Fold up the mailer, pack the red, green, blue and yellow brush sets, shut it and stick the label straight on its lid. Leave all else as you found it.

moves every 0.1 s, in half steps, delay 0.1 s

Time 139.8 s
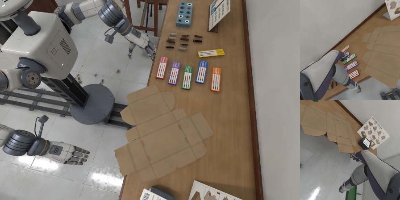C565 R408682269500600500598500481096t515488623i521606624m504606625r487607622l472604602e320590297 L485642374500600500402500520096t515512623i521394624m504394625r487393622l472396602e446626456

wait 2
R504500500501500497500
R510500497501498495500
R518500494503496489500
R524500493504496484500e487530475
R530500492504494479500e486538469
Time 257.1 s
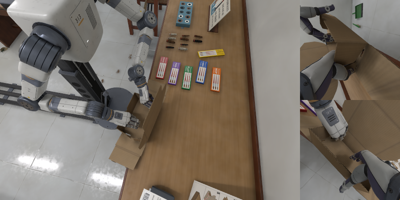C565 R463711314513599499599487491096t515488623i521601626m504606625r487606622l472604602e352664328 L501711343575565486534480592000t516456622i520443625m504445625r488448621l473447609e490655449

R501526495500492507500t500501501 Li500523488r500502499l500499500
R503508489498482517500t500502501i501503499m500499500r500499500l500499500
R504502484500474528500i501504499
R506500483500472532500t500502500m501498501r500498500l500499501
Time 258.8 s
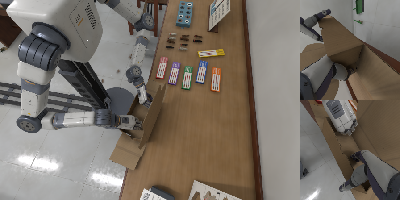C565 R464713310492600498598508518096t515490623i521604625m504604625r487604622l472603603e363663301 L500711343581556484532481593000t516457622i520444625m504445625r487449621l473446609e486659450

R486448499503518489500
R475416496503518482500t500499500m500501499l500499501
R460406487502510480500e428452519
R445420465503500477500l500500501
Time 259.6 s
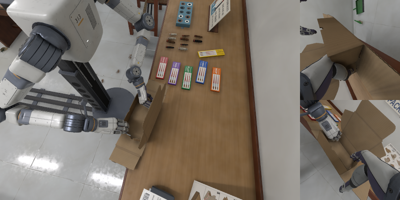C565 R449692299516599503598484513096t515488623i521605624m504605625r487606622l472602603e340643307 L500711343581556483532481593000t516457622i520444625m504445624r487449621l473447609e486659450

R432502396504484475500t500502501i500499501l500501500e492526565
R439510397504484475500m500499500e527570561
R452520398505482474500m500499500r500499500e551582531
R465536398506484475500e561570485
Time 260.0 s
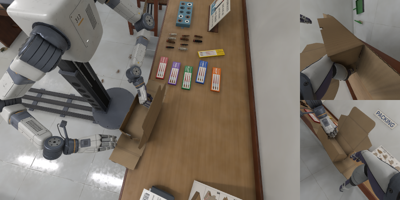C565 R436693279532594508592467522096t515490624i521604625m504604625r487605622l472603603e337645317 L500711343581556483532481593000t516457622i520444625m504445624r487449621l473447609e486659450

R477548395507484477500t500501500i500499500m500499500l500499501
R488554393507486477500m500499500r500499500
R494558395507486477500i500499500m500498500
R496562403507488480500m500499500
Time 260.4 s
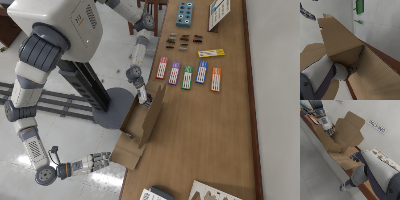C565 R432701260546587517582451529096t515491624i521602625m504603625r487603622l472602604e349656311 L500711343581556483532481593000t516457622i520444625m504445624r487449621l473447609e486659450

R502568417508488482500
R515584447508490482500
R531596477506492483500
R544592507506494487500
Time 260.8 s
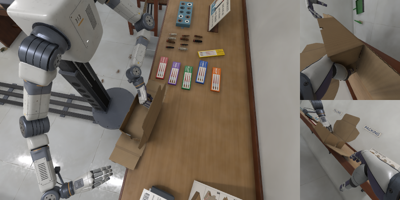C565 R434715247556578526572438532096t515491624i521602625m504603625r487603622l472601604e367661295 L500711343581556483532481593000t516457622i520444625m504445624r487449621l473447609e486659451

R553570522504496491500
R555540535502498496500
R552516537
R533502525
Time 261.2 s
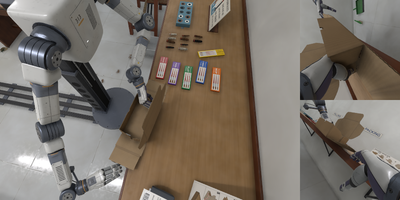C565 R445726251561574529567433532096t515491624i521602625m504603625r487603622l472601604e383665291 L500711343581556483532481593000t516457622i520444625m504445624r487449621l473447609e486659451

hold
hold
Lt500475487i499522489m500501499r500500501l500499500
R500500500
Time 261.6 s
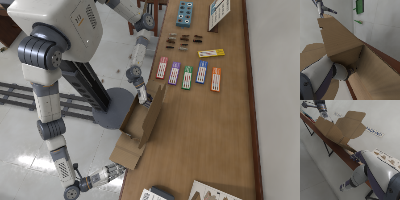C565 R447726253560574529567433532096t515491624i521602625m504603625r487603622l472601604e382667294 L500711343581556483532481593000t516457622i520444625m504445624r487449621l473447609e486659450

hold
Li497521490
hold
R500494500500498500500 Lr500499500l500501500
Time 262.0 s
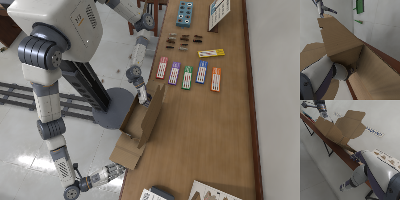C565 R447726253560574529567433532096t515491624i521602625m504603625r487603622l472601604e382667294 L500711343581556483532481593000t516457622i522444625m504445624r487449622l473446609e486659451

R501472502499494503500
R502452503496488505500t500501500m500499500r500499500e467486496 Li499522489
R505442504494486506500e463480492 Lr500501499l500499500
R509442507494484506500i500499500m500499500l499500500e471480489
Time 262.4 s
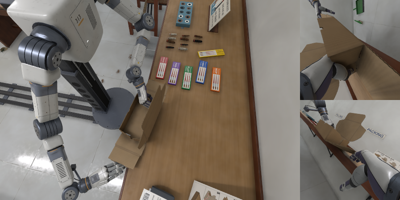C565 R448720254557576531567435537095t515492624i521602625m504602625r487603622l472601604e379666294 L500711343581556483532481593000t516456622i520443625m504445624r487448622l473447609e486659451

R514442508492482507500 Li500523489m500501500r501502499
R519442509491480505500t500501500i500499500m500499500r500499500
R526446513489480504500t500501501i500499500 L503508501500498496500
R532450516487480501500t500502501i500499500m500499500r500498500l500501500 L503508501500494496500
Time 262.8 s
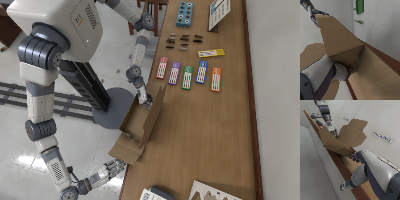C565 R450709256550580533564440548092t515493624i521601625m504599625r487602622l472600605e374663292 L500711343581556483532481593000t515457622i519444625m504445624r488448621l473446609e486659450

R538452517487480501500 L502508499500494496500
R539456519487478501500i500498501r500498500l500499500 L502508499500494496500
R543460521487478501500t500506501i500496501m500499500 L503508501500494496500
R545466525488478500500t500511502i500494501m500498500l500499501 L503508501500492496500
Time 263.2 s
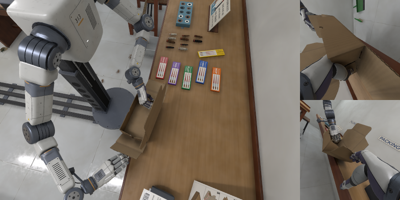C565 R457700259545584532557446562089t515495625i521599626m504598625r487600622l472599605e375660288 L500711342582556486529481594000t515456622i519444625m504445624r488449621l473446609e485660450

R549468527488478500500t500515502i500492501m500497500r500499500 L503508501500492496500
R541474522488480500500t500510501m500498500
R526484513t500491498i500505499m500503500 L501508502501496497500
Rm500505500
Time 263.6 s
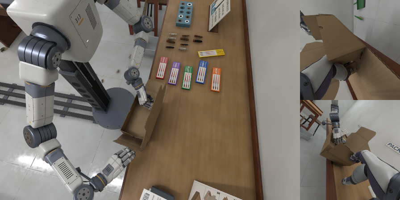C565 R464695264540586531548452573069t515508627i521591627m504594626r487599622l472599605e379659284 L500712342582556489525481595000t515456622i519444625m504445624r488449621l473446609e483661449

Rm500506500
Rm500505499
R501500502t500499500i500499500m500502500r500499500 Lt502475487l500501500
R508494521498500497500t500504501m500499500
